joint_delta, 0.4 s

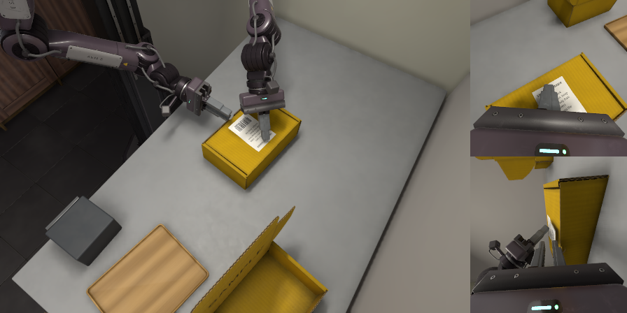R joints -17 14 -56 84 48 14 -72, 384 -24 100, 97 18 -17, -17 0 -98, 14. L joints 18 24 -53 88 -18 -40 42, 508 -2 91, 50 -37 -78, -59 -81 0, 0. Torso joints 939. Base. Camera 760 -433 834, -32 38 -87, 76 65 1

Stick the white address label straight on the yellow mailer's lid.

R439639513616519496548540 L478520497553507473506500 B500500500
